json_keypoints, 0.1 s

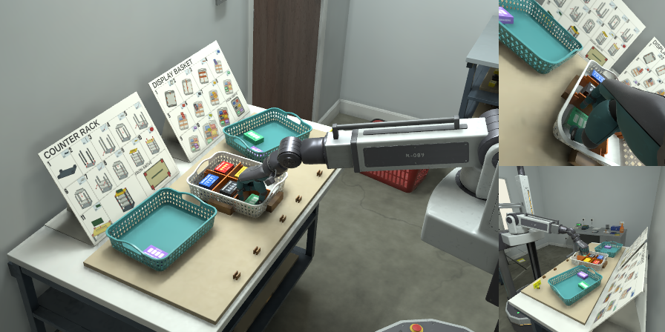R 617 287 53, 2 3 -100, 98 19 2, 18, tips 15 21 121, 15 76 122, 7 33 70, -8 29 65, -17 31 57. Base. Camera -297 1367 1139, 54 -63 -56, -76 -65 1
{"arm": {"points": [615.1, 283.2, 173.3, 598.5, 283.2, 52.9, 635.6, 290.3, 53.7], "thumb": [14.6, 21.4, 121.5], "index": [14.9, 75.5, 122.4], "middle": [6.8, 32.9, 70.3], "ring": [-8.0, 28.7, 65.3], "little": [-16.9, 31.2, 56.9]}, "base": [0.0, 0.0, 0.000]}

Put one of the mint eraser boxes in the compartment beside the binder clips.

{"arm": {"points": [615.7, 283.4, 174.1, 597.5, 283.0, 53.7, 638.6, 290.9, 54.7], "thumb": [14.6, 17.4, 121.5], "index": [14.9, 76.5, 123.4], "middle": [6.8, 32.5, 70.4], "ring": [-8.0, 28.8, 64.0], "little": [-16.2, 31.2, 57.4]}, "base": [-0.1, -0.1, 0.000]}
